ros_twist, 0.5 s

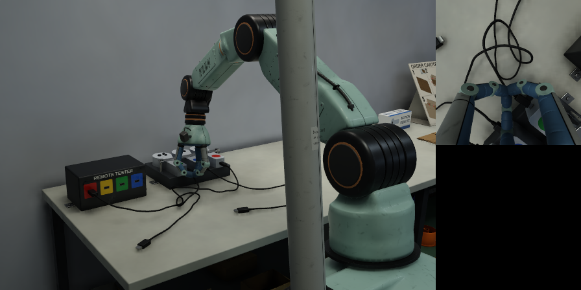R 550 -2 47, -20 18 -96, 97 17 -17, 0, tips 0 -7 132, 7 1 133, -7 1 133. Base. Camera -528 681 525, 78 -56 -29, -58 -82 1

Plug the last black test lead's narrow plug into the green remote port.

twist: {linear: {x: 0.006, y: 0.010, z: 0.005}, angular: {x: 0.00, y: 0.01, z: -0.20}}
gripper: {position: 0.031}
thumb: {thumb_x: 0.000, thumb_y: 0.000, thumb_z: 0.000}
index: {index_x: 0.000, index_y: 0.000, index_z: 0.000}
middle: {middle_x: 0.000, middle_y: 0.000, middle_z: 0.000}
cmd_vel: {linear: {x: 0.000, y: 0.000}, angular: {z: 0.000}}
